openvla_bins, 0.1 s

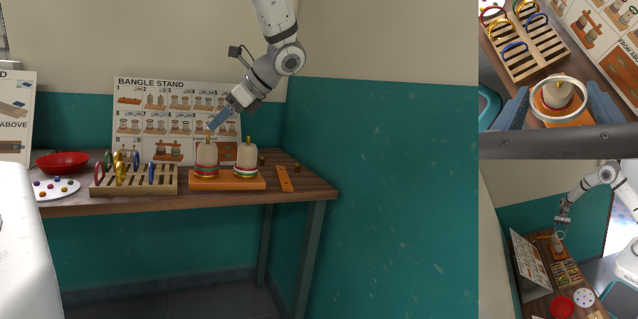R -51 -99 656, -68 55 49, 29 -40 87, 67. Base. Camera 302, 7 -95 -32

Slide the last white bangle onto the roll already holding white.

139 129 132 130 130 143 146 128 128 128
